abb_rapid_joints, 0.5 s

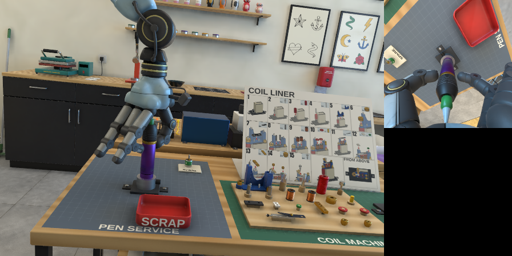R joints -11 44 -24 95 24 46 124, 772 -63 107, 0 1 -100, -84 -55 -1, 40, tips 0 -33 158, 30 125 157, 0 31 161, -30 121 161. Torso joints 567. Base. Camera 579 -751 334, 39 89 -22, 92 -38 11
MoveAbsJ [-11.3,44.3,-23.6,94.6,23.7,45.9,123.9], vmax, fine, tool0;
g_MoveTo 39.8;
Set_thumb [0.0,-32.6,158.1];
Set_index [30.3,125.0,156.6];
Set_middle [0.0,30.5,160.6];
Set_ring [-30.3,120.6,160.7];
Set_torso [566.8];
Set_base [0.0,0.0,0.0];

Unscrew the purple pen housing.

MoveAbsJ [-18.1,46.8,-33.8,94.8,33.2,48.5,163.8], vmax, fine, tool0;
g_MoveTo 32.0;
Set_thumb [0.0,-27.6,158.1];
Set_index [30.3,124.8,156.8];
Set_middle [0.0,25.5,160.6];
Set_ring [-30.3,125.2,157.2];
Set_torso [565.9];
Set_base [0.2,0.0,0.0];
